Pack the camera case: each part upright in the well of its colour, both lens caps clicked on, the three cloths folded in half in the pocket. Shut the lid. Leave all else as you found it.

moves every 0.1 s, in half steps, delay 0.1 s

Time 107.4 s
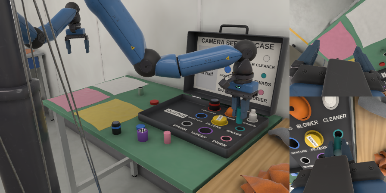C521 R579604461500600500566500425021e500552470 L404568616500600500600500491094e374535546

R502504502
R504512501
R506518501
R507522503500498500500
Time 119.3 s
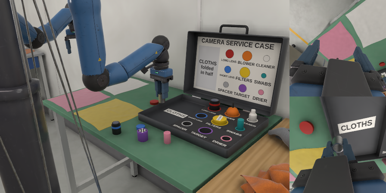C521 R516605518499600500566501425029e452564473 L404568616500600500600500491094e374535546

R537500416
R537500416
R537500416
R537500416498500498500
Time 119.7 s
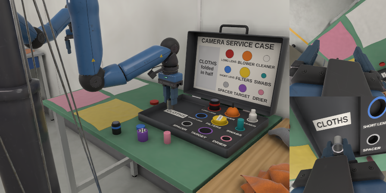C521 R524605499499600500566501425029e451564473 L404568616500600500600500491094e374535546

R539500415
R537498418
R530498433
R522500453
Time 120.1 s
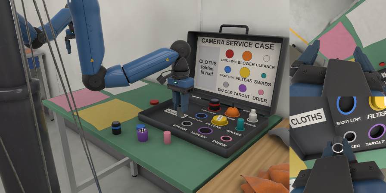C521 R532605481500600500566500425029e455564475 L404568616500600500600500491094e374535546

R512500475
R504500491
hold
hold
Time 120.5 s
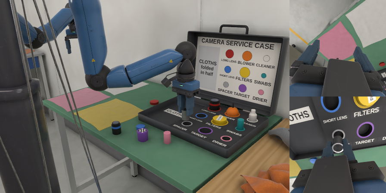C521 R534605477500600499566500425029e456564475 L404568616500600500600500491094e374535546

R504508501502500500500
R506516501502498500500
R504520501
R504520499
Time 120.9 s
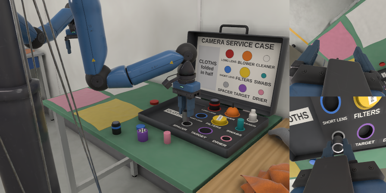C521 R535608477500600500567500426029e456564475 L404568615500600500600500491094e374535546

R500512500
hold
R500500500
hold
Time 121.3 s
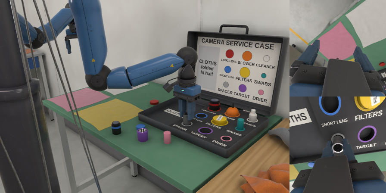C521 R535610477500600500567500426029e456564475 L404568616500600500600500491094e374535546

hold
R500504500
R500508500
R500508498
R500508498
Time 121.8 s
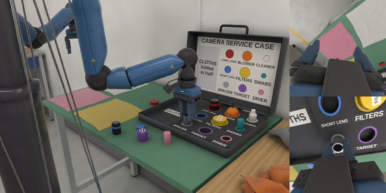C521 R535612477500600500567500426029e456564475 L404568616500600500600500491094e374535546

R500510500
R500510500
R500510498
R500510498500502500500
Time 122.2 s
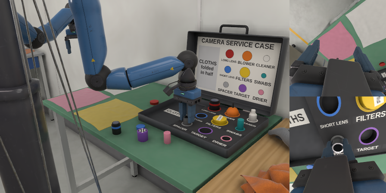C521 R535614477500600500567500426029e456564475 L404568616500600500600500491094e374535546

R500508500
R500508500
R500510500
R498508500
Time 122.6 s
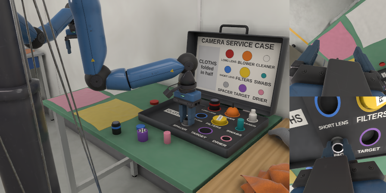C521 R535616477500600500566500425029e456564475 L404568616500600500600500491094e374535546

R498504500
hold
R500506500500500500500
hold
R500500500
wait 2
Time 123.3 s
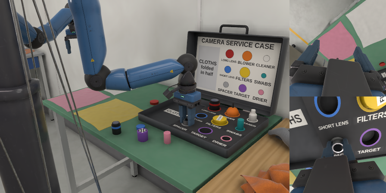C521 R535616477500600500566500425029e455564475 L404568615500600500600500491094e374535546

hold
hold
hold
R500500500500500500515
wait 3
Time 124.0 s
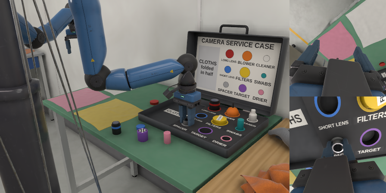C521 R535616477500600500566500425029e455564475 L404568616500600500600500491094e374535546

hold
hold
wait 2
R498488498
R498476498
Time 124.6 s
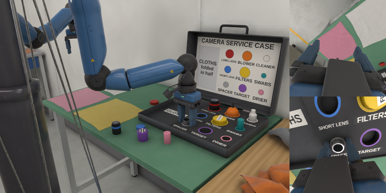C521 R535616477500600500566500425044e455564475 L404568616500600500600500491094e374535546

R497464496
R495456493
R492462491
R490476492500498502500
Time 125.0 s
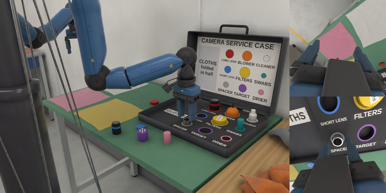C521 R534608476501600500566500425044e455564475 L404568616500600500600500491094e374535546

R495488495
hold
hold
hold
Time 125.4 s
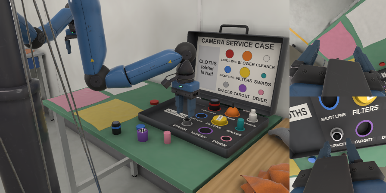C521 R533606475500600500567500426044e455564475 L404568616500600500600500491094e374535546

L497516494500492500496
L494536489500484500489
L489556486500476500500
L488570482500470500482
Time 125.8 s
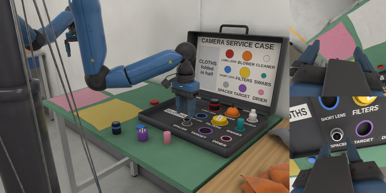C521 R533606475500600500567500426044e456564475 L403576614500600500600500503084e373538543

L487576476500466500500
L485572474500466500493
L480562469500466500500
L477550462500466500500
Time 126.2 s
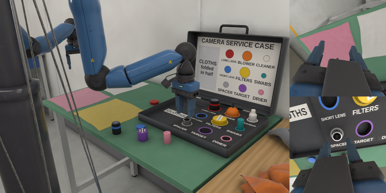C521 R533606475500600500567500426044e456564475 L399591608500600500596500528069e369546535

L473536456500466500500
L470524451500468500496
L465514443500468500500
L462506440500466500500
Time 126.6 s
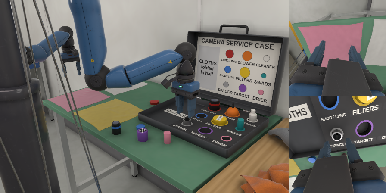C521 R533606475500600500567500426044e456564475 L393597597500600500586500552065e364554524

L462504438500466500500
L462504438500466500495
L462504438500466500500
L462504436498466500500
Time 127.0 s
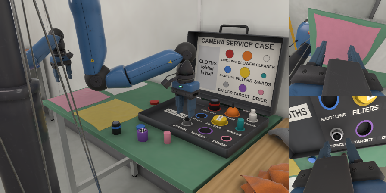C521 R533606475500600500567500426044e456564475 L384598583500600501569499572060e357560510

L460504436498466500500
L460502438500466500496
L462502438500468502500
L462504438498468502500
